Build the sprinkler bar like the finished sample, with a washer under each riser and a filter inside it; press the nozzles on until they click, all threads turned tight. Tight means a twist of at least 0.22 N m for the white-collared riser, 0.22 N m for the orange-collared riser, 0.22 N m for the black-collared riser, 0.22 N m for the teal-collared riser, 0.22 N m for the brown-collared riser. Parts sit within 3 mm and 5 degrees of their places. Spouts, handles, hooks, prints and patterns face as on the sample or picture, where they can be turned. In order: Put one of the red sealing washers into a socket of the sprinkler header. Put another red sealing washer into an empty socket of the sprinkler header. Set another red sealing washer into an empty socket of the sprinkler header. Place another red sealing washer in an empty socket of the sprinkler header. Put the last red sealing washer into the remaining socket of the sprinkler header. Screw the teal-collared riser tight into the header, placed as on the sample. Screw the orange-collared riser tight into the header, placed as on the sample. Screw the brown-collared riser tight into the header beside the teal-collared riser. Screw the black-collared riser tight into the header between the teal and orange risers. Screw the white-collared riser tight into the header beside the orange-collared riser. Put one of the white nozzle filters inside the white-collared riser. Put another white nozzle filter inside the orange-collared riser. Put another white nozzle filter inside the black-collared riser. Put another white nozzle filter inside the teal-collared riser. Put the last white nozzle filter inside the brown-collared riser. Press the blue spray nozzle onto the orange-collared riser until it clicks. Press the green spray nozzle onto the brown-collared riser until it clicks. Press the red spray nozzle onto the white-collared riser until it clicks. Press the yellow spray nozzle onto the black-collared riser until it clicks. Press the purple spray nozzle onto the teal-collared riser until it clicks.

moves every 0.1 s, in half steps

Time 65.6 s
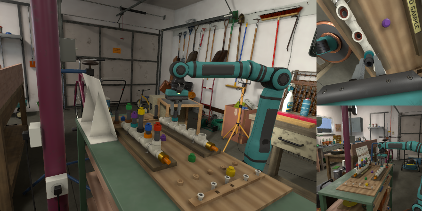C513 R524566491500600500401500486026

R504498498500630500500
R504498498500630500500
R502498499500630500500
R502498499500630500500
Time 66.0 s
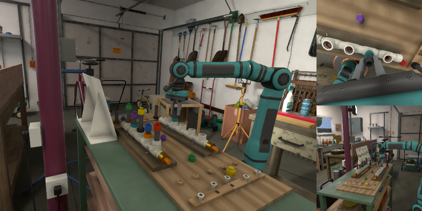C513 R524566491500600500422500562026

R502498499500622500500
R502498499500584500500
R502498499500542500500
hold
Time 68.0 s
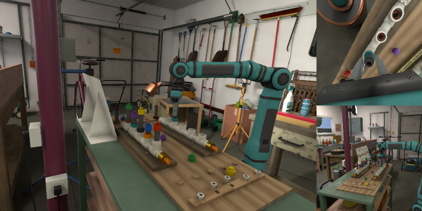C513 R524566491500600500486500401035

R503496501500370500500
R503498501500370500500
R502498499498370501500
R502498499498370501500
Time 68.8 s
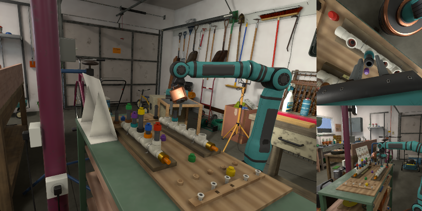C513 R524566491500600500600501492035

R502498499499370498500
R503498501499376498500
R503498501500414500500
R503498501500458500500
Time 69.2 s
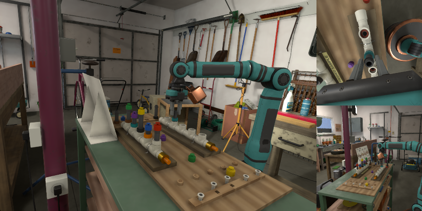C513 R525566491500600500583501555035

hold
hold
hold
R502498499500546500485
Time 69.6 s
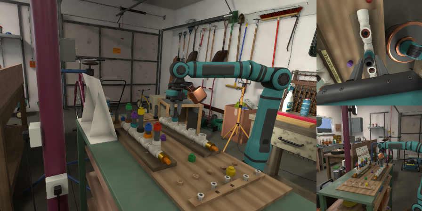C513 R524566491500600500583500556033

R502498499500590500500
R503498501500622500500
R503498501500630500500
R503498501500630500492
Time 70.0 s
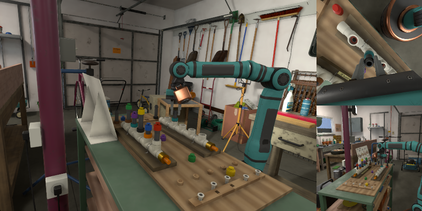C513 R524566491500600500599500486026

R503498501500630500500
R503498501500630500500
R503498501500630500500
R503498501500630500500
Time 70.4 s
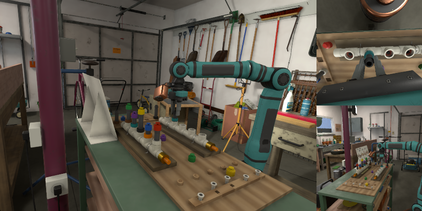C513 R524567491500600500558500419026

R504498500500630500500
R504498500500632500500
R504498498500632500500
R504498498500630500500
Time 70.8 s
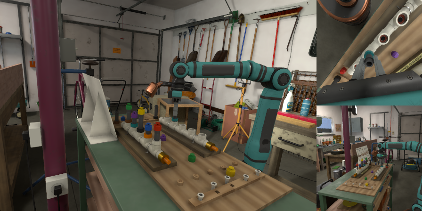C513 R524567491500600500490500400026

R504498498500630500500
R504498498500630500500
R504498498500630500500
R504498498500630500500
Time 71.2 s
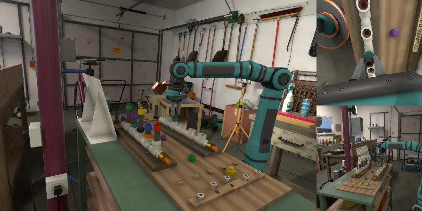C513 R524567491500600500415500447026

R504498498500630500500
R504498498500630500500
R502498499500630500500
R502498499500630500500
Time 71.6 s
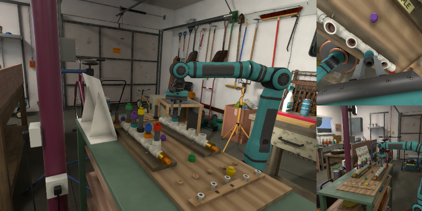C513 R524567491500600500403500526026

R502498499500630500500
R502498499500630500500
R502498499500624500500
R502498499500586500500
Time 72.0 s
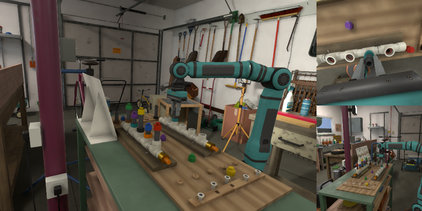C513 R524567491500600500450500587026

R502498499500542500500
hold
hold
hold
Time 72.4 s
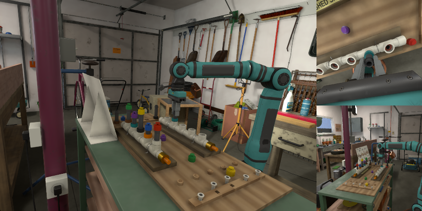C513 R524567491500600500459500591026

R502498499500454500510
R502498499500410500509
R502498499500378500500
R503498501500370500500
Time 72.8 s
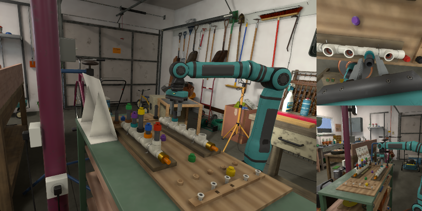C513 R524567491500600500418500558035

R503496501500370500500
R503496501500370500500
R502498499500370500500
R502498499499370503500
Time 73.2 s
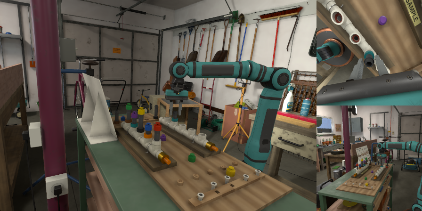C513 R524567491501600500402501480035

R502498499499370503500
R504496500499370503500
R503498501500370500500
R503498501500370500500
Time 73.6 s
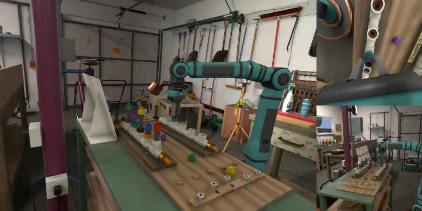C513 R524567491500600500448500415035

R503498501500370500500
R503498501498370501500
R503498501498370501500
R502498499498370501500
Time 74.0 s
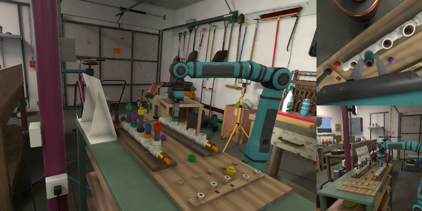C513 R524567491500600500526500403035

R502498499500370500500
R503498501500370500500
R503498501500370500500
R503498501500370500500
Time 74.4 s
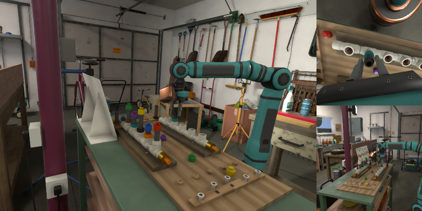C513 R525567491500600500588500453035

R502498499499370498500
R502498499499370498500
R501498502499370498500
R503496501500376500500
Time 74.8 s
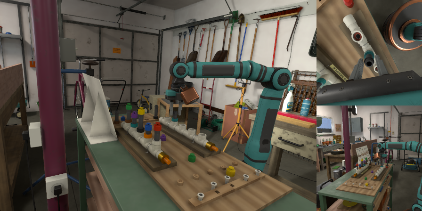C513 R524567491500600500595500532035

R503496501500414500500
R502498499500458500500
hold
hold
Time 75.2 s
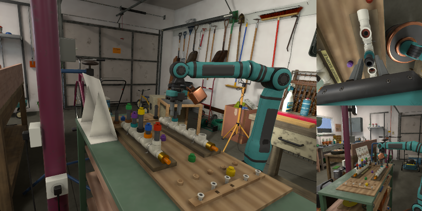C513 R524567491500600500582500557035

hold
R503498501500546500465
R503500501500590500500
R503500501500622500500
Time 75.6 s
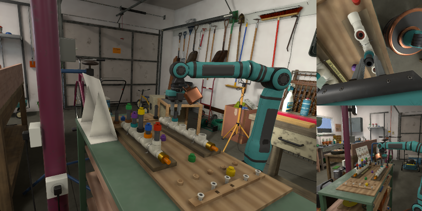C513 R524567491500600500596500527026

R503502501500630500500
R503502501500632500500
R503504501500632500500
R503504501500632500500
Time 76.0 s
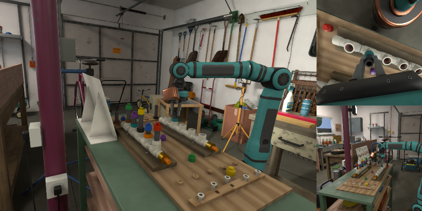C513 R524567491500600500585500448026

R503506501500630500500
R503506501500630500500
R504506500500630500500
R504506500500632500500
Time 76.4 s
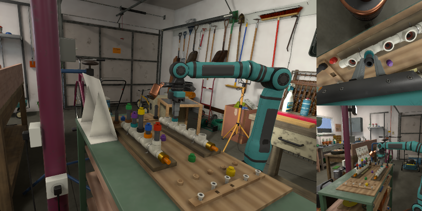C513 R524567491500600500520500402026

R504506500500632500500
R504506500500632500500
R504506500500630500500
R504506498500630500500
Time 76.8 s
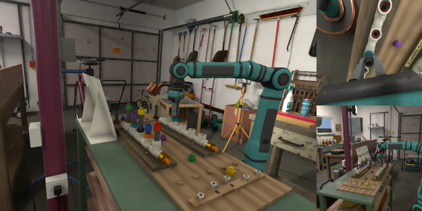C513 R524567491500600500442500419026

R504506498500630500500
R504506498500630500500
R504506498500626500500
R504506498500604500500
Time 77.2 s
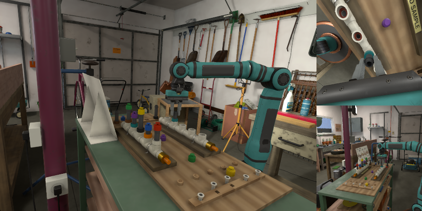C513 R524567491500600500401500485026

R504506498500574500500
R502506499500540500500
hold
hold
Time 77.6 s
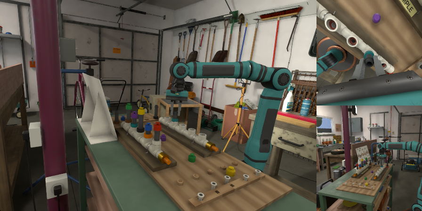C513 R524567491500600500400500509026

hold
R502498499500500500500
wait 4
R503498501
hold
hold
R503498501500500500516
hold
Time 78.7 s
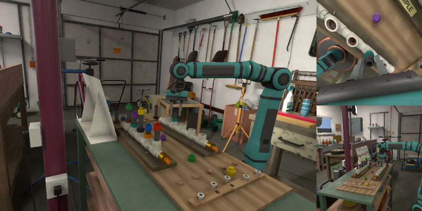C513 R524567491500600500400500509041

hold
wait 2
R502482499
R502458499
R491440509500492500500
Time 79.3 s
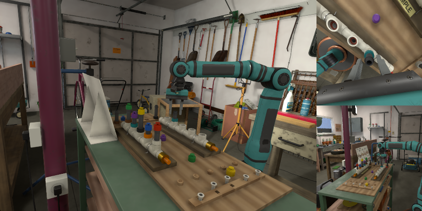C513 R524565491500600500400500509042

R477436526500478500500
R452450549500460500500
R431468570500444500500
R418486583500432500500
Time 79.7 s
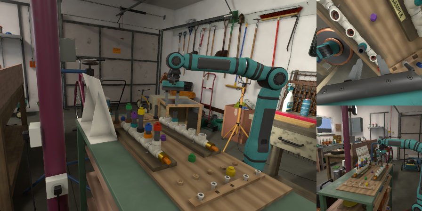C513 R517555498500600500401500487042

R414500589500422500500
R413506592500416500500
R413512592501412502500
R412514590501408502500
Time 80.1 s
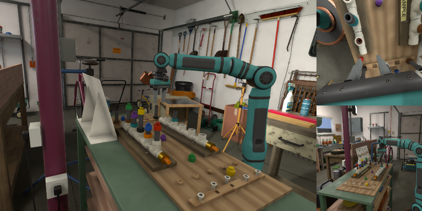C513 R500556514501600500420500441042

R414518589501406502500
R414520589501404502500
R415522587501404502500
R415524587501406502500
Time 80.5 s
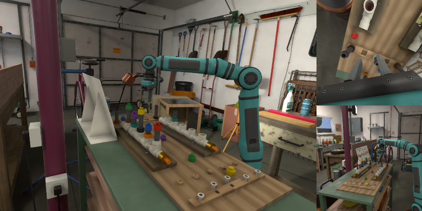C513 R484560530500600500467500406042

R415526587500408500500
R415530587500412500500
R415532587500418500500
R421534581501426502500
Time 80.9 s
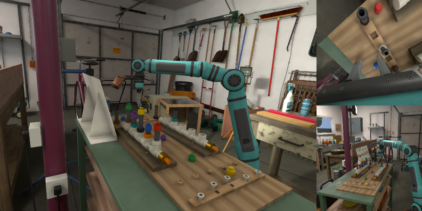C513 R468566545501600500521500402042

R427536574501436502500
R444534560501452502500
R461530543500468500500
R480522523500482500500
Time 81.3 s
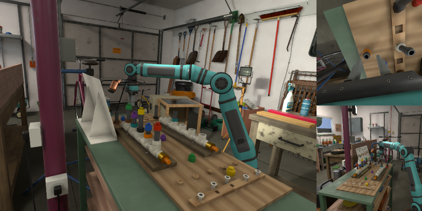C513 R457572557500600500552500415042

R494512510
R501506502
hold
R502500499
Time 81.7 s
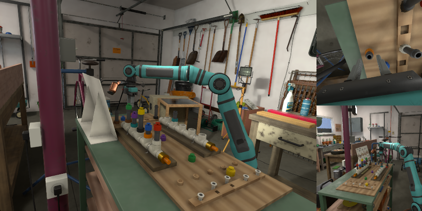C513 R456574558500600500555500417042

hold
hold
hold
R502498499
R502514499
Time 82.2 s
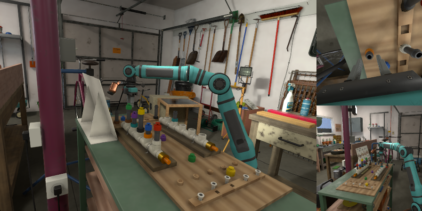C513 R455575558500600500555500417042

R502532499
R502542499
R502540499
R502530499
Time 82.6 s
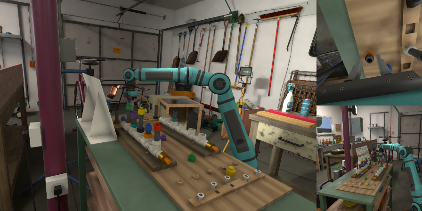C513 R455582558500600500555500417042

R502520499
R502508499
hold
hold
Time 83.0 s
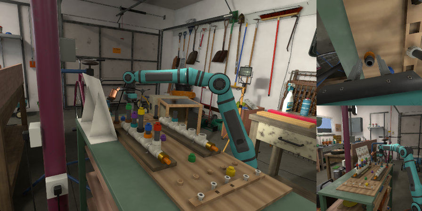C513 R455585558500600500555500417042

hold
R504496498500500500460
R504496498500500500460
R504498500500500500460
R503498501
hold
R502496499501500502467
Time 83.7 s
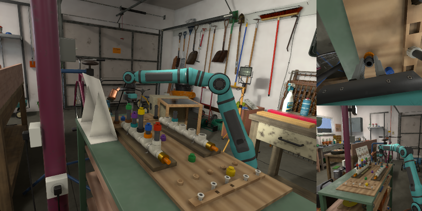C513 R455585558500600500555500416025

hold
hold
R502482499
R502456499
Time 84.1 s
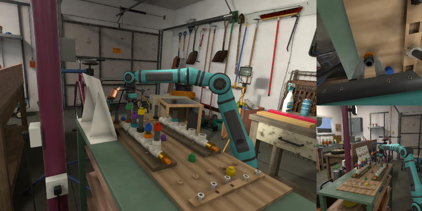C513 R455583558500600500555500417025

R511426490499490498500
R527406472500474500500
R547404449500458500500
R564414430500448500500
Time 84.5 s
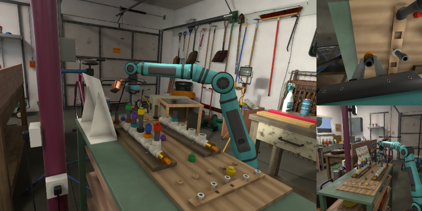C513 R458570554500600500566500425025

R576428418500440500500
R580440411499434498500
R585448409499430498500
R584456407499428498500
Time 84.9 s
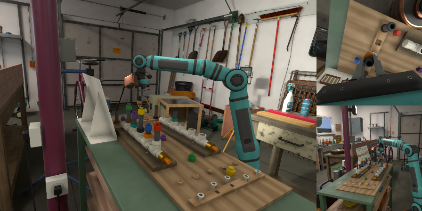C513 R474558537500600501592500462025

R586462406498424501500
R587464404498422501500
R589468403499418498500
R588470401499418498500
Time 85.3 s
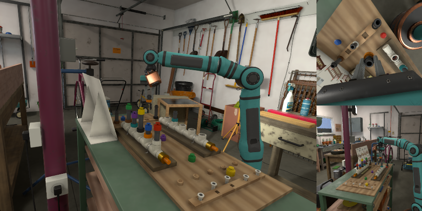C513 R490552520500600501599500510025

R587474404499416498500
R589478403499416498500
R591480402499416498500
R590484400499418498500
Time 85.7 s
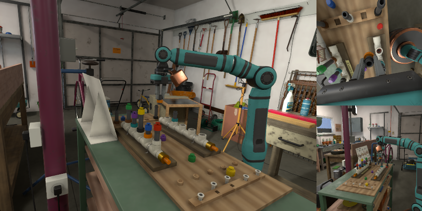C513 R505549502500600501581500559025

R590488400499418498500
R590490400500420500500
R590494400498422501500
R590498400497426499500
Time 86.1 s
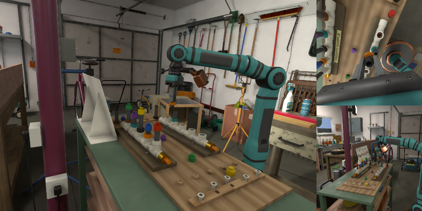C513 R521547485499600501543500590025

R588506401499428498500
R586514402499432498500
R583526408499440498500
R574540419499448498500
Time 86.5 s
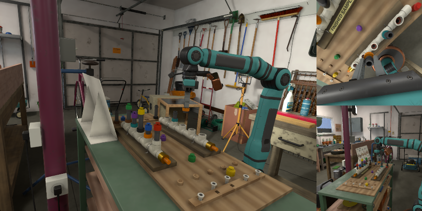C513 R536551468500600501503499600025

R559546437499458498500
R537548461497470499500
R519538480498482501500
R507524492
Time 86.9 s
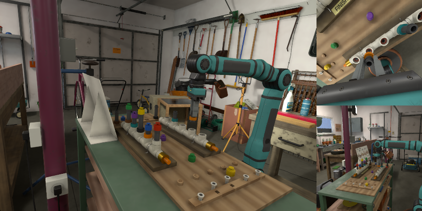C513 R542559461500600500485500599025

R504512498500498500500
hold
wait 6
R501500502
hold
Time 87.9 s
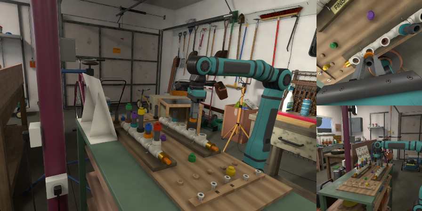C513 R542560461500600500485500599025

hold
hold
R501512502
R501524502
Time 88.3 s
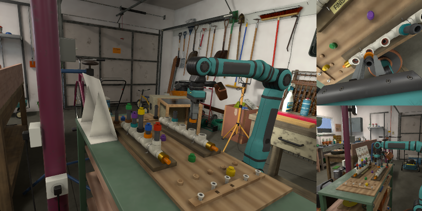C513 R542562461500600500485500599025

R501532502
R501530502
R501524502
R503520501
